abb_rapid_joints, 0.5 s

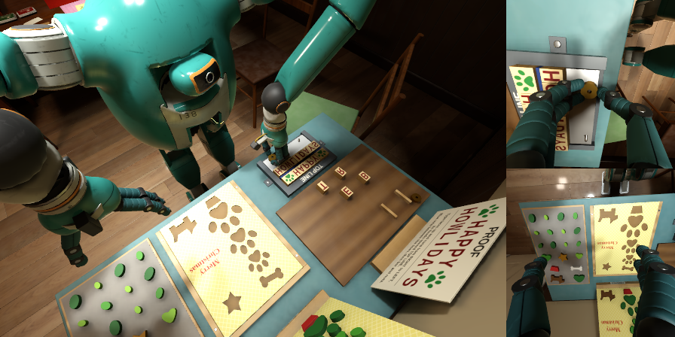R joints 114 90 -91 121 111 -86 -38, 371 -289 266, 0 0 -100, 0 100 0, 126, tips 0 -75 146, 12 74 147, -12 74 147. L joints 117 43 -128 130 -102 41 -73, 303 123 36, 0 0 -100, -100 -1 0, 17, tips 0 18 145, 12 -17 147, -12 -16 147. Torso joints 477. Base. Camera 617 -188 664, -43 32 -85, 63 78 -3
T_ROB_R: MoveAbsJ [113.8,90.5,-90.5,121.1,111.0,-85.8,-37.9], vmax, fine, tool0;
T_ROB_R: g_MoveTo 126.1;
T_ROB_R: Set_thumb [0.0,-74.9,145.6];
T_ROB_R: Set_index [11.5,73.6,146.7];
T_ROB_R: Set_middle [-11.5,73.6,146.7];
T_ROB_L: MoveAbsJ [117.2,43.2,-127.7,129.7,-101.7,40.6,-72.6], vmax, fine, tool0;
T_ROB_L: g_MoveTo 16.9;
T_ROB_L: Set_thumb [0.0,17.5,145.5];
T_ROB_L: Set_index [11.5,-17.1,146.8];
T_ROB_L: Set_middle [-11.5,-15.9,146.7];
Set_torso [476.9];
Set_base [0.0,0.0,0.0];

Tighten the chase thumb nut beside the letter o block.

T_ROB_R: MoveAbsJ [113.9,90.5,-90.5,121.2,111.0,-85.8,-37.9], vmax, fine, tool0;
T_ROB_L: MoveAbsJ [117.5,43.6,-128.0,129.7,-101.7,40.2,-137.3], vmax, fine, tool0;
T_ROB_L: g_MoveTo 1.9;
T_ROB_L: Set_thumb [0.0,10.7,143.0];
T_ROB_L: Set_index [11.5,-11.3,144.9];
T_ROB_L: Set_middle [-11.5,-11.9,145.7];
